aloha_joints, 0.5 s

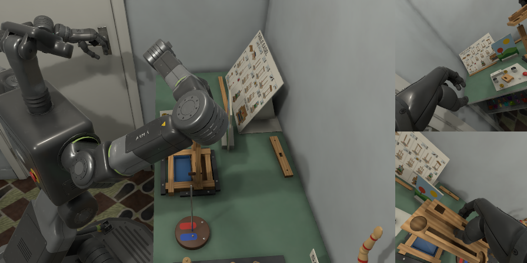R joints 140 40 -110 119 -87 99 -70, 408 -195 326, -3 -1 -100, 76 -65 -2, 26, tips 15 26 124, 23 67 125, 7 67 125, -10 43 56, -22 42 51. L joints 81 107 -58 136 97 -40 11, 366 312 313, 38 -18 -91, -82 38 -43, 22, tips 15 -28 124, 24 -66 125, 6 -65 125, -10 -40 66, -21 -39 60. Torso joints 276. Base. Camera -154 -791 1021, 49 51 -71, 72 -69 0
[1.413, 1.860, -1.016, 2.380, 1.696, -0.692, 0.196, 0.23, 0.015, -0.028, 0.124, 0.024, -0.066, 0.125, 0.006, -0.065, 0.125, -0.010, -0.040, 0.066, -0.021, -0.039, 0.060, 2.440, 0.694, -1.927, 2.083, -1.521, 1.723, -1.220, 0.27, 0.015, 0.026, 0.124, 0.023, 0.067, 0.125, 0.007, 0.067, 0.125, -0.010, 0.043, 0.056, -0.022, 0.042, 0.051, 0.276, 0.000, 0.000, 0.000]

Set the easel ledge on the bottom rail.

[1.413, 1.860, -1.016, 2.380, 1.696, -0.692, 0.196, 0.24, 0.015, -0.028, 0.124, 0.024, -0.066, 0.126, 0.006, -0.065, 0.125, -0.010, -0.040, 0.066, -0.022, -0.039, 0.059, 2.395, 0.702, -1.951, 2.129, -1.574, 1.697, -1.182, 0.12, 0.018, 0.052, 0.115, 0.022, 0.053, 0.121, 0.006, 0.054, 0.120, -0.010, 0.042, 0.056, -0.021, 0.042, 0.051, 0.276, 0.000, 0.000, 0.000]
